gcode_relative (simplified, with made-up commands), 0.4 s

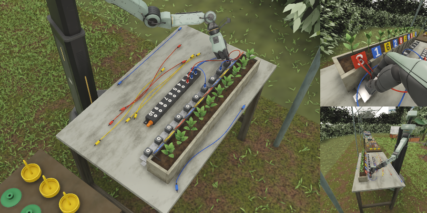R 658 -510 879, 38 -33 -87, -65 -76 0, 0, tips 20 43 149, 22 66 150, 8 53 81, -13 50 72. Base. Camera -545 -1541 2270, 36 52 -77, 83 -56 0

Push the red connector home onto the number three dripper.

G91 G1 X0.0 Y0.0 Z0.0 A0.0 B0.0 C0.0 S4.4
M100 (thumb) -0.8 -9.8 0.3
M100 (index) -1.4 10.0 0.9
M100 (middle) 0.0 -1.5 5.0
M100 (ring) 0.0 -1.1 6.5
